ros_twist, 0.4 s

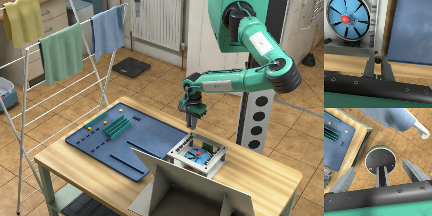R 499 -39 1297, 0 0 -100, 0 -100 0, 110. L 290 438 972, 0 0 -100, 72 -69 1, 15. Base. Camera 503 1781 2018, -5 -82 -58, -100 6 1

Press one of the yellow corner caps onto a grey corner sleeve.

right_twist: {linear: {x: 0.002, y: 0.000, z: -0.001}, angular: {x: 0.00, y: 0.00, z: 0.00}}
right_gripper: {position: 0.110}
left_twist: {linear: {x: -0.010, y: 0.012, z: -0.022}, angular: {x: 0.00, y: 0.00, z: 0.00}}
left_gripper: {position: 0.008}
cmd_vel: {linear: {x: 0.000, y: 0.000}, angular: {z: 0.000}}
